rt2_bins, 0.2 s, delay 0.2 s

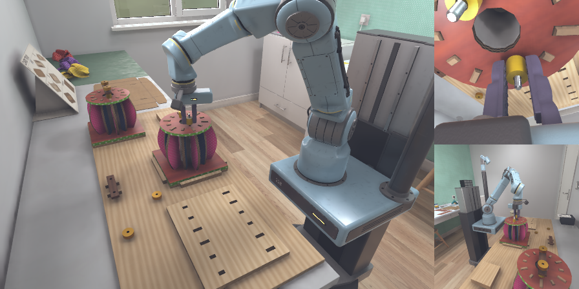R 444 -195 193, 0 0 -100, -94 34 0, 18. Base. Camera 677 475 540, -38 -76 -53, -89 45 0

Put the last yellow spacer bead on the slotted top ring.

0 128 128 128 128 128 128 166 128 128 128
